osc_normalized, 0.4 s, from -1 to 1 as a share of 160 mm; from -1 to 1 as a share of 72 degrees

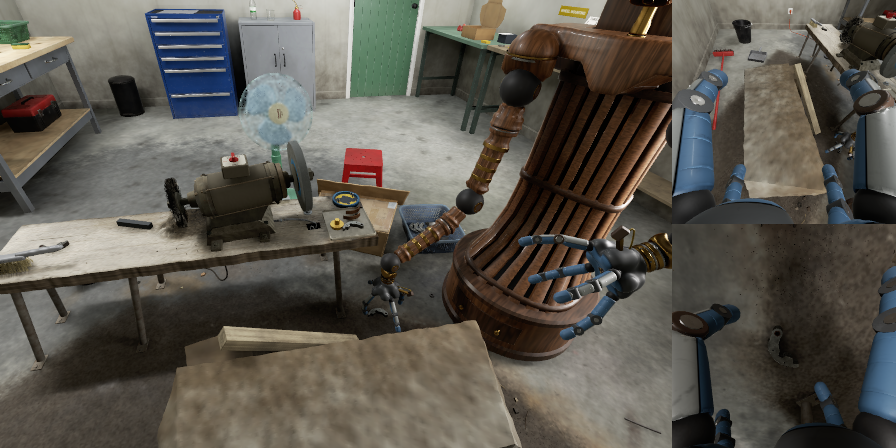R 514 -340 71, 0 0 -100, 94 -34 0, 159, tips 0 -91 179, 146 0 157, 0 87 178, -145 0 158. L 643 196 758, 66 -56 -50, -13 -74 66, 195, tips 0 110 179, 110 0 179, 0 -110 179, -110 0 179. Base. Camera 1350 283 1313, -52 -61 -60, -77 64 2

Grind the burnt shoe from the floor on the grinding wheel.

[0.030, -0.022, -0.036, 0.000, 0.002, -0.095, -0.32, 0.000, 0.061, 0.000, 0.000, 0.000, 0.000, 0.000, -0.100, -0.002, 0.000, 0.000, 0.000, 0.000, 0.000, 0.000, 0.000, 0.000, 0.000, -1.00, 0.000, 0.000, 0.000, 0.000, 0.000, 0.000, 0.000, 0.000, 0.000, 0.000, 0.000, 0.000, 0.000, 0.000, 0.000]
